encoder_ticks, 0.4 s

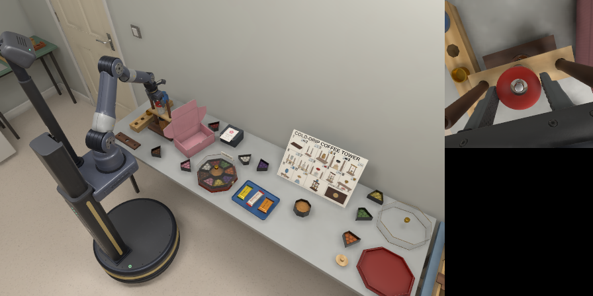R joints -17 45 82 -5 43 19, 568 139 242, 19 0 -98, 1 -100 0, 61. Torso joints 573. Base. Camera -395 -1168 1476, 53 43 -73, 61 -80 -4
1859,2558,2981,1995,2537,2269,61,573,0,0,2048

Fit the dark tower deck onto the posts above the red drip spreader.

1859,2550,2983,1995,2543,2268,72,573,0,0,2048
